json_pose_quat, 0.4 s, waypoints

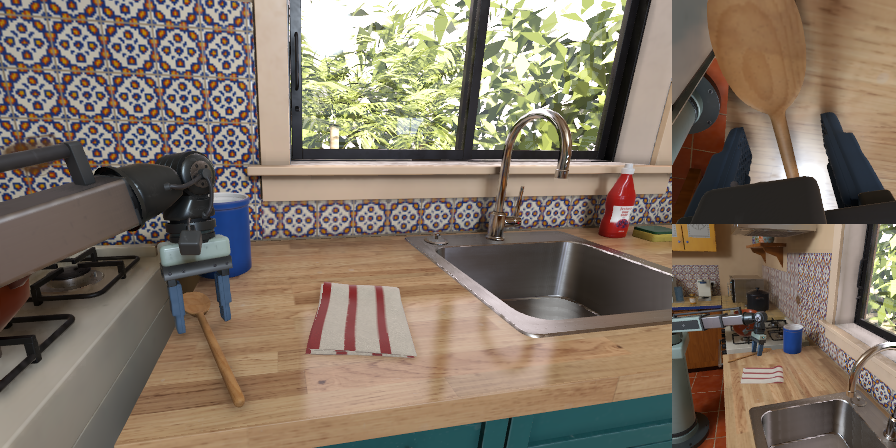R 624 -443 15, -15 -6 -99, 39 -92 0, 55. Camera 139 -561 292, 95 -18 -26, -18 -98 2
{"arm": {"position": [0.624, -0.443, 0.015], "rotation": [0.016, 0.977, 0.196, -0.078], "gripper": 0.055}}

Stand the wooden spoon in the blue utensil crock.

{"arm": {"gripper": 0.000}}
